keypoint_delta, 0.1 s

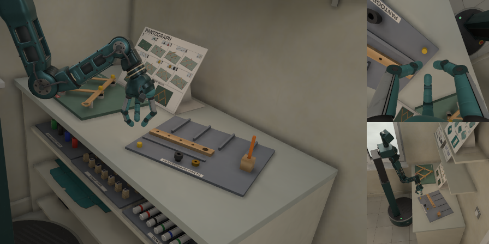R -91 518 1059, -1 100 1, -94 -1 34, 28, tips 0 -22 153, 19 11 153, -19 11 152. Base. Camera 1393, 5 43 90, 99 -12 0

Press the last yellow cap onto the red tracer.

R510515485501500497502501499t500500501i500500500m501500500 B500500500
